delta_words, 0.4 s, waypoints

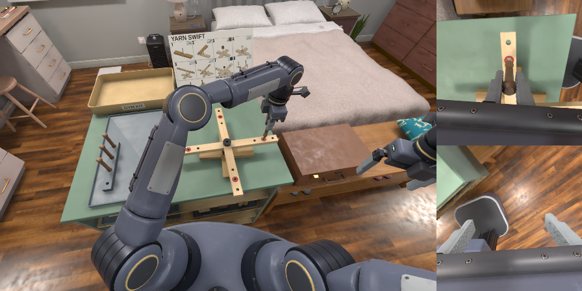R 442 440 207, 0 100 0, 93 0 -37, 110. L 193 524 465, 0 100 0, 4 0 -100, 18. Base. Camera 693, 0 82 58, 100 0 0

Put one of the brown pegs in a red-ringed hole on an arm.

R right 0 tipaway 0 L down 8 tipaway 0 close 18 B500500500
